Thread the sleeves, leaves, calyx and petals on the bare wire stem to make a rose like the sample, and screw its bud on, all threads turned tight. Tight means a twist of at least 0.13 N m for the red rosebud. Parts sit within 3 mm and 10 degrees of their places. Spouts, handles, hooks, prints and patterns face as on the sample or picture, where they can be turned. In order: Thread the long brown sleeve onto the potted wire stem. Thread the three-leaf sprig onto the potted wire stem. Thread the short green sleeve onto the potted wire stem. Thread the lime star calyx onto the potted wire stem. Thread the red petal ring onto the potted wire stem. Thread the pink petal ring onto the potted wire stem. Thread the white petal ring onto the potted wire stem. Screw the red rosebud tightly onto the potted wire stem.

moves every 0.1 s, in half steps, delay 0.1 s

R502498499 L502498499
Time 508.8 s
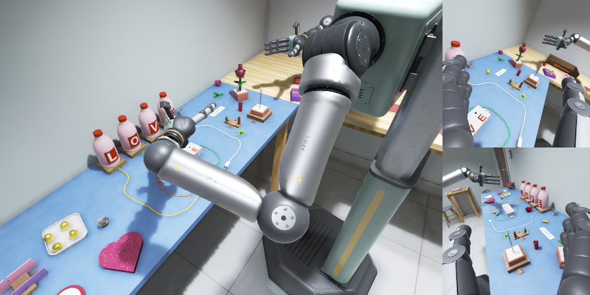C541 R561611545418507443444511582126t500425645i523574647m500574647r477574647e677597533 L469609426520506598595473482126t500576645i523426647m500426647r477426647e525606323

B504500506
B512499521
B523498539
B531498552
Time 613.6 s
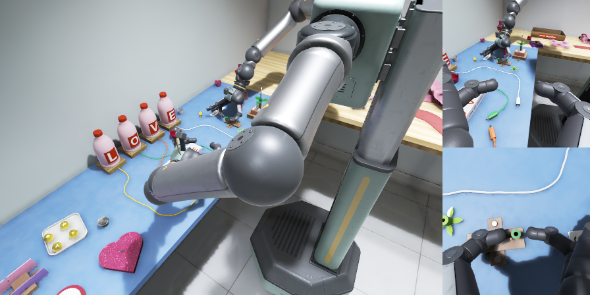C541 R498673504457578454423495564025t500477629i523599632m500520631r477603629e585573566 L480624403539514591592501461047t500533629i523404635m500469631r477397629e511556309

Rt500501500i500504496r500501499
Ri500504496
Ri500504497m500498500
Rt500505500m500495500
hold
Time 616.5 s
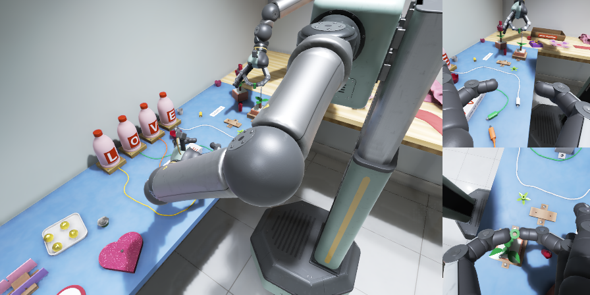C541 R532633509481578440404499529007t500485628i523583643m500510631r477582643e613549573 L480624403539514591592501461047t500533629i523404635m500469631r477397629e511556309

R521500503500496498500m500495497r500502499
Ri500499500r500499500
Rt500503499i500498501m500494497r500498501
Ri500497502r500497502 L502498500
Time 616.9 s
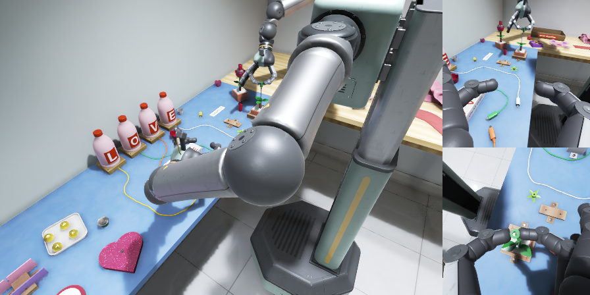C541 R537633510484578439403500525007t500485628i523586641m500510630r477586641e618549573 L480624403539514591592501461047t500533629i523404635m500469631r477397629e511556309

R502500501i500497502r500497502
R504502509501500504500i500496502r500496502
R506504517502500508500
R507506521502500508500
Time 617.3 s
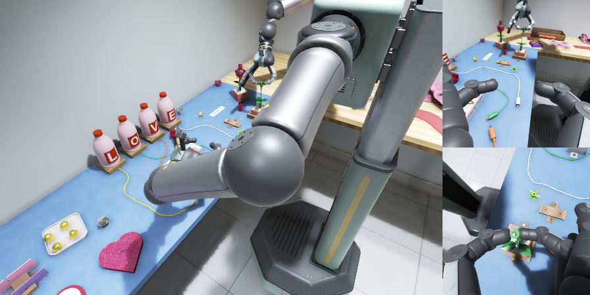C541 R537633510484578439403500525007t500485629i523583643m500510630r477582643e618549573 L480624403539514591592501461047t500533629i523404635m500469631r477397629e511556309

R509506520502500508500e518494498
R505504513i500501500r500501499e508494498
R501502504i500502499r500502499
R502504500i500502499r500503499
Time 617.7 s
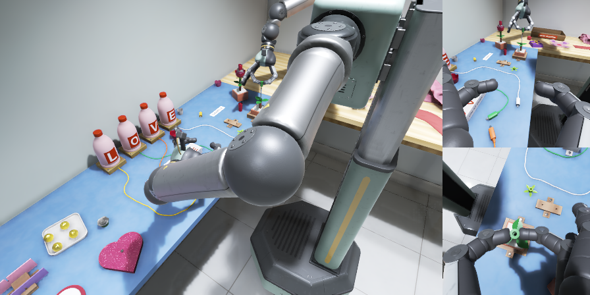C541 R538634514480578440403494525007t500485629i523581644m500510630r477580644e622549573 L480624403539514591592501461047t500533629i523404635m500469631r477397629e511556309

R502504500i500502499
R502504500
R502506500
R504510499i500501499r500501499
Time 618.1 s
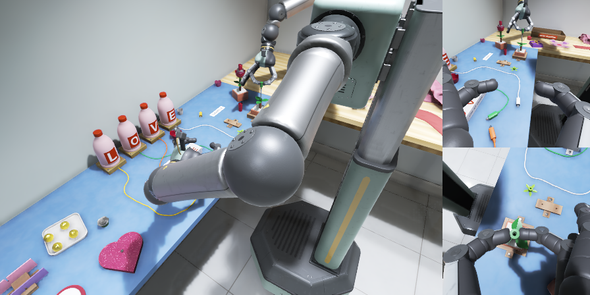C541 R538635514480578440403494525007t500485629i523583642m500510630r477584642e622549573 L480624403539514591592501461047t500533629i523404635m500469631r477397629e511556309

R504516499
R502530500
R502544500
R502552500
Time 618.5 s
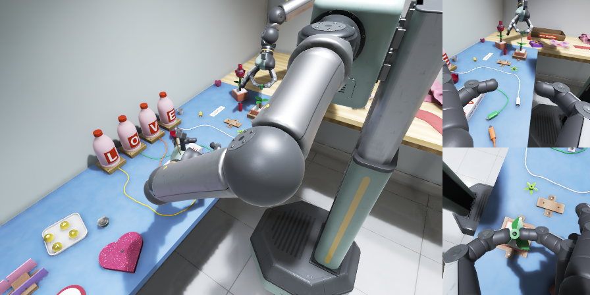C541 R538640514480578440403494525007t500485629i523584642m500510630r477584642e620551573 L480624403539514591592501461047t500533629i523404635m500469631r477397629e511556309

R502550501
R502536501i500501500m500495498r500501500
R502518500
R502508500
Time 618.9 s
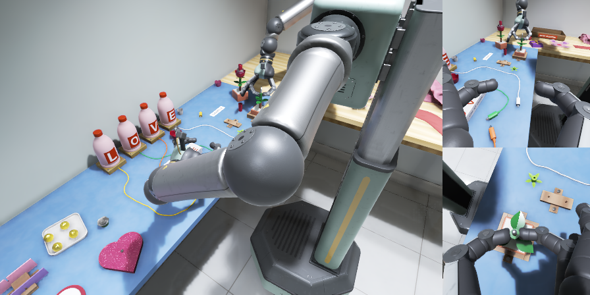C541 R538650514480578440403495525007t500485629i523584641m500510630r477585641e617555573 L480624403539514591592501461047t500533629i523404635m500469631r477397629e511556309

Rt500502499m500495497
Rt500502500i500501499r500501499
Ri500502499m500496498r500502499
Rt500501500m500497499
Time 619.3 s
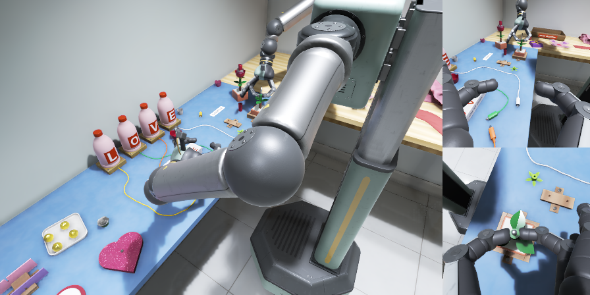C541 R538651514480578440403494525007t500485629i523585641m500510630r477586641e617555573 L480624403539514591592501461047t500533629i523404635m500469631r477397629e511556309

Ri500501500m500499500r500500501
Rt500500499i500498501m500501500r500498501
R502500500500498502500t500499500
R502496500r500499500
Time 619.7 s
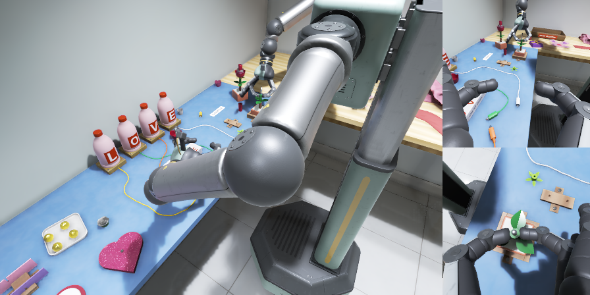C541 R538651514480578440403494525009t500484629i523586641m500511631r477586642e617555573 L480624403539514591592501461047t500533629i523404635m500469631r477397629e511556309

R502480500500500500500t500498500m500501500
R502460500t500496500m500503500
R502436500500502500500t500492501i500506496m500509500r500506497
R504422499t500490500i500511493m500511500r500511493e522466499
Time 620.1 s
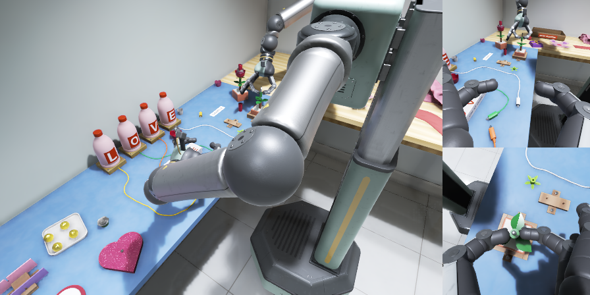C541 R538647514480578440403494525012t500482629i523585642m500512631r477586641e618554573 L480624403539514591592501461047t500533629i523404635m500469631r477397629e511556309

R500432498502498500500t500490501i500512492m500512500r500511492e508470500
R494456491506496500500t500494501i500510493r500506495
R482488476511494501500t500498500i500508494r500504497
R469514460517490502500i500506495
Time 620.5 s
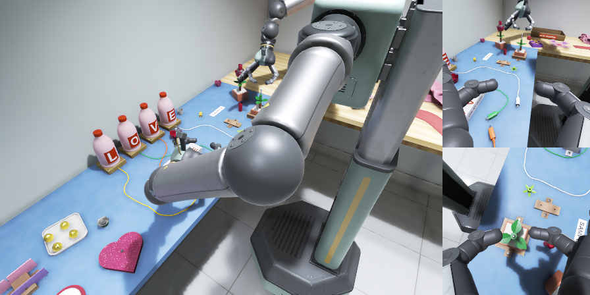C541 R537633513480580443403493524034t500473630i523598633m500525631r477594636e621548573 L480624403539514591592501461047t500533629i523404635m500469631r477397629e511556309

R463538450524484504500
R460550446530482505500r500504497
R462554448532482504500i500503498r500504497e371496481
R465554451532480502500r500504496
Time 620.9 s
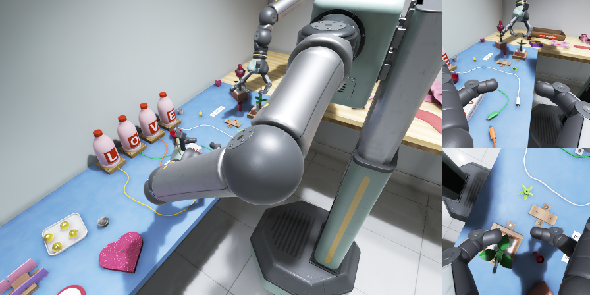C541 R528642503484589457401487510035t500473629i523600632m500526631r477599633e602548572 L480624403539514591592501461047t500533629i523404635m500469631r477397629e511556309

R466552455530480503500i500503497
R468556456529480501500i500501499r500503497
R469558458531478498500r500502498
R469562458531478498500
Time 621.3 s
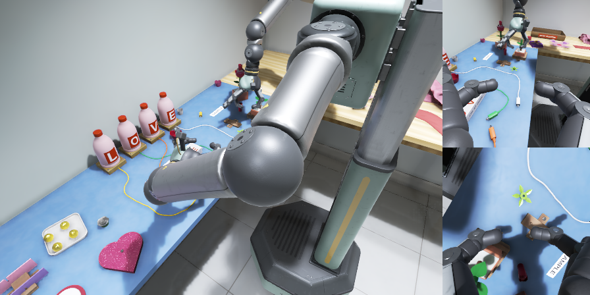C541 R521655493489596476401487491035t500473629i523603629m500526631r477599633e574549564 L480624403539514591592501461047t500533629i523404635m500469631r477397629e511556309

R471566460529480499500e390522416
R475566465526480498500
R483556475520484497500r500502498
R495540487512490499500r500505496
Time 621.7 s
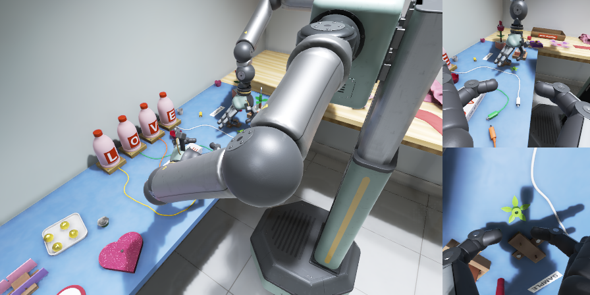C541 R514669485494600494404493474035t500473629i523603629m500526631r477598634e550554546 L480624403539514591592501461047t500533629i523404635m500469631r477397629e511556309

R501520496506496500500
hold
R502500501500500500500
Rr500502498
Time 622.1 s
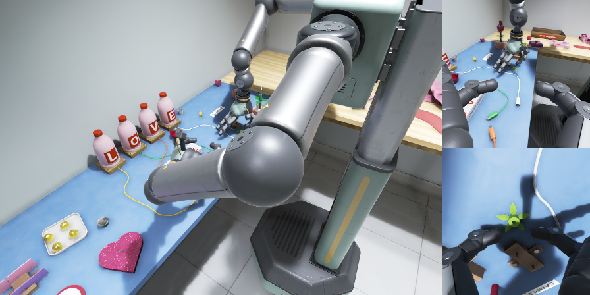C541 R514673484494600498405494471035t500473629i523603629m500526631r477601631e545558540 L480624403539514591592501461047t500533629i523404635m500469631r477397629e511556309

hold
R502506501
R502516501500500502500r500503498
R502520501
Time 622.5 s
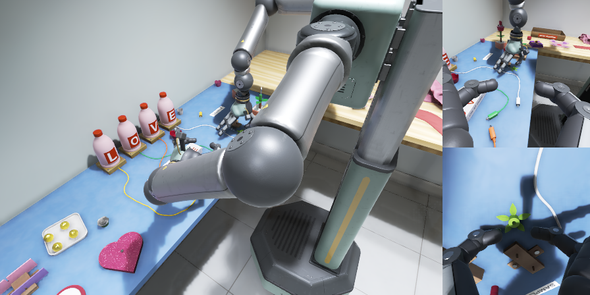C541 R514674485495600498405494471035t500473629i523603629m500526631r477600631e545558540 L480624403539514591592501461047t500533629i523404635m500469631r477397629e511556309

R502518501r500502498
R502512501
hold
hold
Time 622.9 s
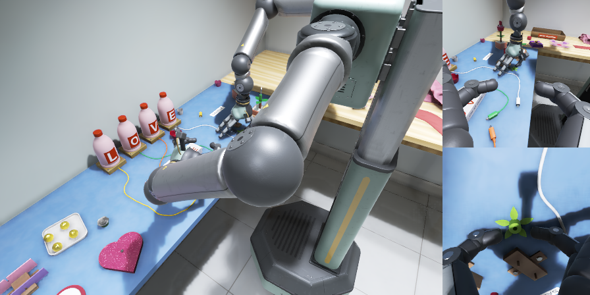C541 R514677485494600499405494471035t500473628i523603629m500526631r477603629e545561540 L480624403539514591592501461047t500533629i523404635m500469631r477397629e511556309

Rt500503501m500496500
Rt500504501m500495500
Rm500495500
Rm500495500
Rt500503501m500495500
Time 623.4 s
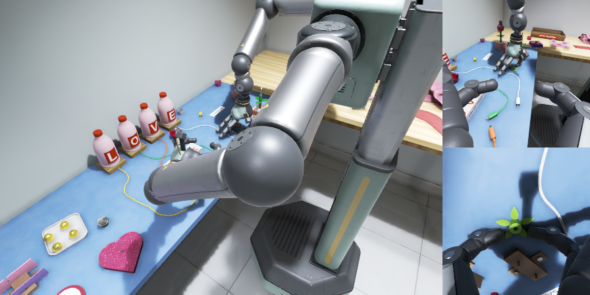C541 R514677485494600499405494471028t500476628i523603629m500522631r477603629e545561540 L480624403539514591592501461047t500533629i523404635m500469631r477397629e511556309

Rm500495500
Rt500503500m500495499
Rt500503500m500495499
Rt500499500m500499499
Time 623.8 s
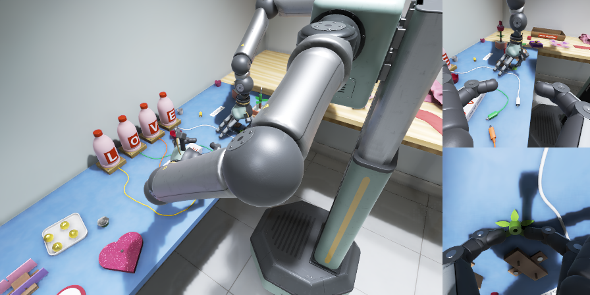C541 R514677485494600499405494471022t500478629i523603629m500517631r477603629e545561540 L480624403539514591592501461047t500533629i523404635m500469631r477397629e511556309

Rt500501499i500498502m500496498r500498502
Rt500502499i500494505m500495497r500494505
Rm500495498
R502496500t500503499i500494505m500494498r500494505
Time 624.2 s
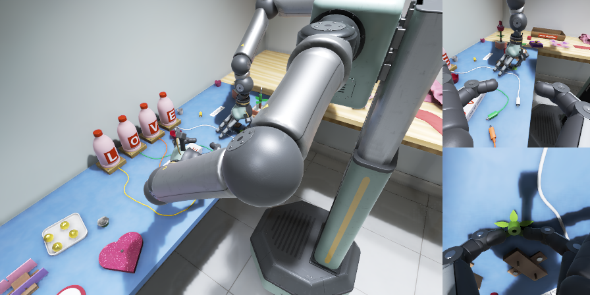C541 R514677485494600499405494471020t500478628i523601630m500516630r477601630e545561540 L480624403539514591592501461047t500533629i523404635m500469631r477397629e511556309

R502488500i500494505r500494505
R502476501t500504499i500494505r500494505
R502464501t500503500m500498500e498472500
R502466501i500500499m500498500r500499500
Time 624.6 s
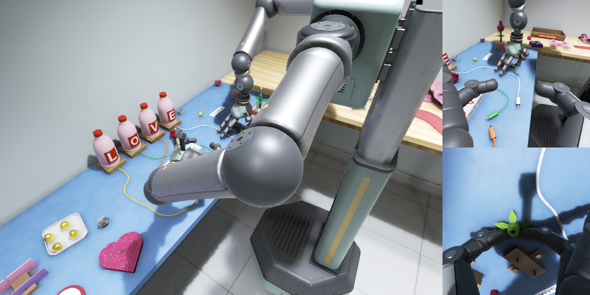C541 R514675485494600499405494471016t500479628i523594636m500513630r477594636e545560540 L480624403539514591592501461047t500533629i523404635m500469631r477397629e511556309

Rr500502498
Ri500503498m500496499
R502498500t500503499
hold
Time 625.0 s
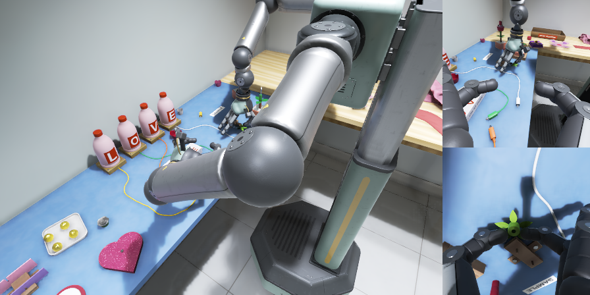C541 R514671485494600499405494471015t500480629i523591639m500513630r477590639e545556541 L480624403539514591592501461047t500533629i523404635m500469631r477397629e511556309

R502490501m500496498
R505474503i500501499r500504497
R506452507501500498500t500504499m500495498
R510430514i500499500
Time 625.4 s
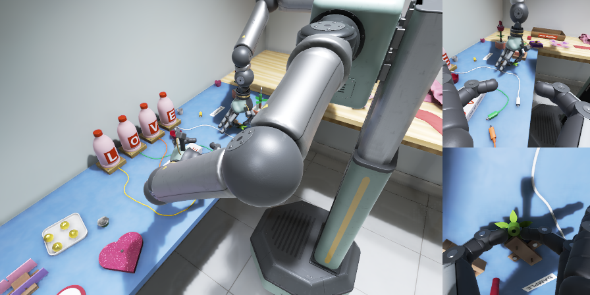C541 R514668485494600499405494471015t500480629i523594636m500513631r477590639e545555541 L480624403539514591592501461047t500533629i523404635m500469631r477397629e511556309

R517416525501500496500r500503498e522436523
R524410537501502496500t500504498m500494497e534430531
R530414544501502496500t500505498i500502498m500493497r500501499e541436531
R534422553502500493500i500502499m500492496r500499500
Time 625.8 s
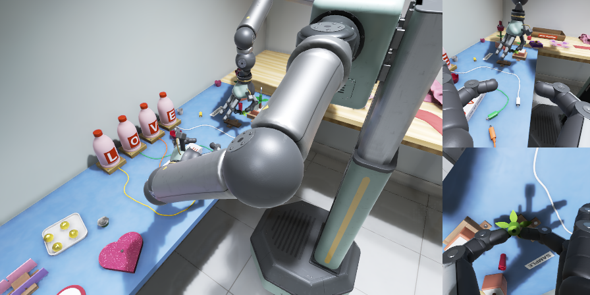C541 R517652490496600499404496471014t500481629i523589640m500513631r477592638e550542546 L480624403539514591592501461047t500533629i523404635m500469631r477397629e511556308

R538432563502500493500t500506497i500502499m500491495r500498501
R544446569500502494500i500502499r500495503
R548464575501502496500r500493504
R546482577501502496500i500499500e572484540
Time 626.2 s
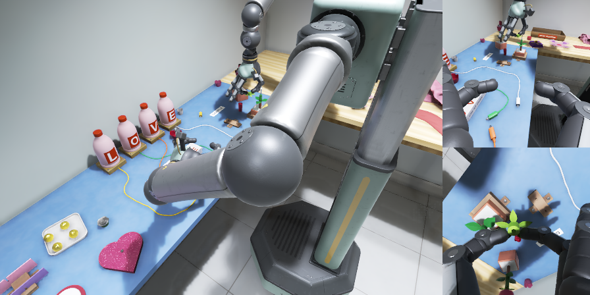C541 R523638501500600501404500472014t500481630i523589640m500512631r477590639e564532555 L480624403539514591592501461047t500533629i523404635m500469631r477397629e511556309

R541494566r500495503
R528502545501500498500r500495502
R517504527
hold
